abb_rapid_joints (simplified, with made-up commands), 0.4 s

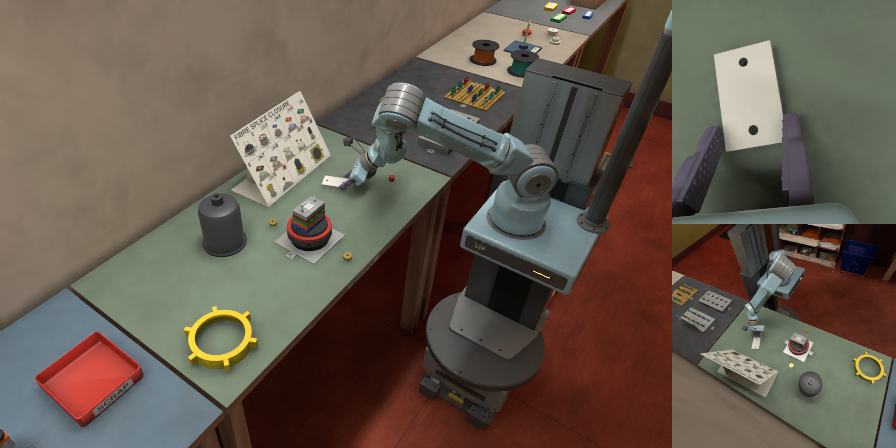R joints 50 59 -45 123 122 64 32, 149 -541 19, 26 -65 -71, -93 -37 0, 49. Torso joints 518. Camera 1303 264 1040, -61 -45 -66, -60 80 0
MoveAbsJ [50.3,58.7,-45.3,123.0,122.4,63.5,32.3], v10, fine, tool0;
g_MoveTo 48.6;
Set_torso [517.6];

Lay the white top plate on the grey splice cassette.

MoveAbsJ [47.4,50.3,-45.7,123.0,113.0,60.1,33.8], v200, fine, tool0;
g_MoveTo 40.5;
